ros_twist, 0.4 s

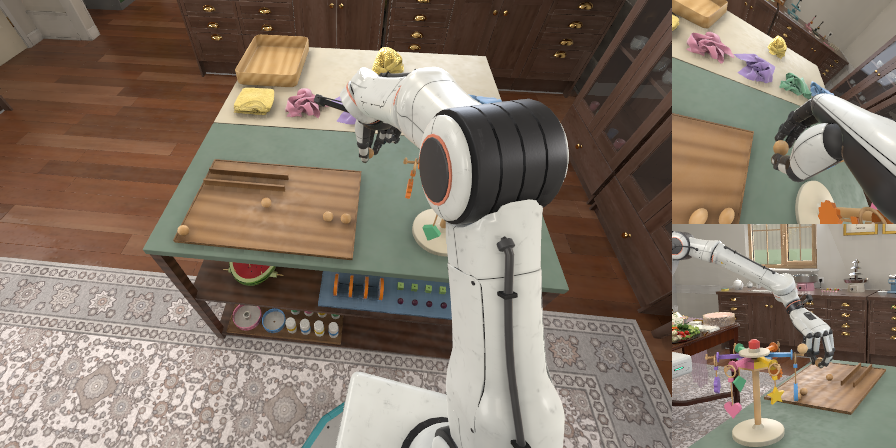R 752 268 973, 2 4 -100, 98 -21 1, 22, tips 22 46 176, 33 89 178, 9 89 177, -14 61 79, -31 59 72. Base. Camera 15 176 1587, 60 15 -79, 25 -97 0

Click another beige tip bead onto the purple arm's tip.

twist: {linear: {x: -0.061, y: -0.149, z: 0.180}, angular: {x: 0.03, y: -0.05, z: -0.40}}
gripper: {position: 0.007}
thumb: {thumb_x: 0.000, thumb_y: 0.000, thumb_z: 0.000}
index: {index_x: 0.000, index_y: 0.000, index_z: 0.000}
middle: {middle_x: 0.000, middle_y: 0.000, middle_z: 0.000}
ring: {ring_x: 0.000, ring_y: 0.000, ring_z: 0.000}
little: {little_x: 0.000, little_y: 0.000, little_z: 0.000}
cmd_vel: {linear: {x: 0.000, y: 0.000}, angular: {z: 0.000}}
